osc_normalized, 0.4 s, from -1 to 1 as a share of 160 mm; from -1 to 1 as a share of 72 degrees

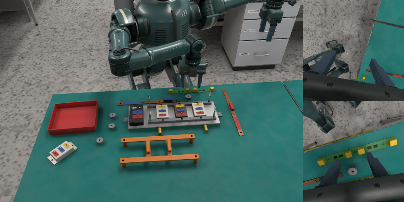R 356 -22 43, 0 0 -100, 42 91 0, 61. L 362 339 207, 0 -3 -100, 92 -38 1, 80. Base. Camera 1143 -520 780, -69 27 -67, 40 92 -4

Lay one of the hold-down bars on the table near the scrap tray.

[0.165, -0.340, 0.177, 0.000, -0.002, -0.511, 0.52, 0.000, 0.000, 0.000, 0.000, 0.000, 0.000, -0.46, 0.000, 0.000, 0.000]
